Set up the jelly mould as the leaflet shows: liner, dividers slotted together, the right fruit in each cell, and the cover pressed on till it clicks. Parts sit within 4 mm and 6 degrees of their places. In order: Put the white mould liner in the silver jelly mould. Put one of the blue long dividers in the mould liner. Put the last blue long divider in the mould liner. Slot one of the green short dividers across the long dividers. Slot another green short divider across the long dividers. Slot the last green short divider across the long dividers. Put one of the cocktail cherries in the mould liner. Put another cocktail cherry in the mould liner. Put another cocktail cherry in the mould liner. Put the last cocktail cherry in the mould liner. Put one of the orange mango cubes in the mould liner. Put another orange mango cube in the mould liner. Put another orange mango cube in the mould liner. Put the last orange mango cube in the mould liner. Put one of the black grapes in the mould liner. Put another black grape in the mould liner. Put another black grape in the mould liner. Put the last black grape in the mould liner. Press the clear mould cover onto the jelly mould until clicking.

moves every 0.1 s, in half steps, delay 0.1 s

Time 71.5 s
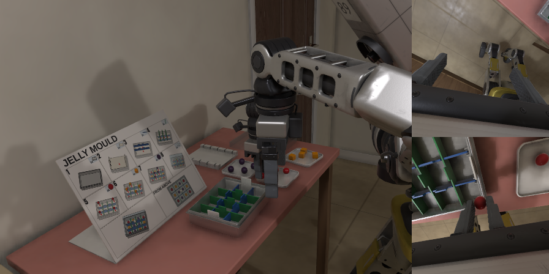C523 R526643507500600500554500584021e568587566 L522587404500600500528500596110e559542343

R492502490
R498502498500498500500
hold
R500500500
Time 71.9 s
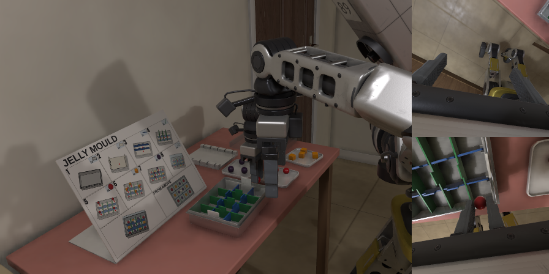C523 R524643504500600500553500585021e565587563 L522587404500600500528500596110e559542343

R500502500
R500516500
R500534502
R500546502
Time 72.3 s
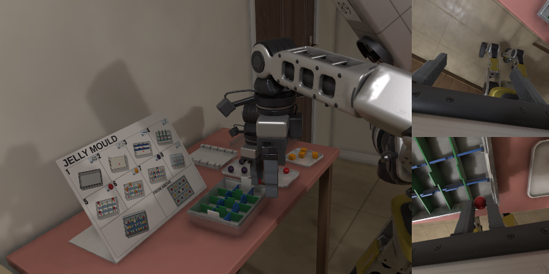C523 R524646504500600500553500585021e565588563 L522587404500600500528500596110e559542343

R500550500
R500542498
R500532500
R500524500
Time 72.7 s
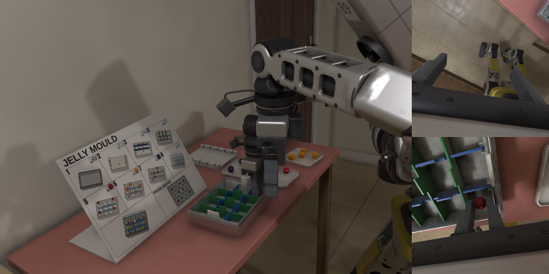C523 R524655504500600500553500585021e565593563 L522587404500600500528500596110e559542343

R500516500e498502498
R500508500e498496500
hold
hold
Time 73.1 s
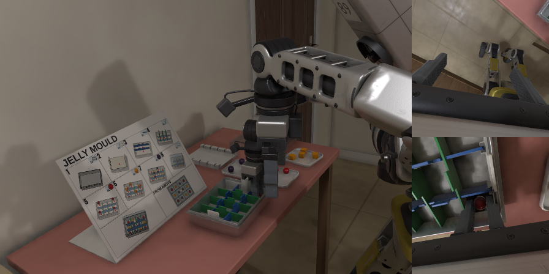C523 R524658504500600500553500585021e565594562 L522588404500600500528500596110e559542343

hold
R500500500500500500504
hold
R500494500
R500482498
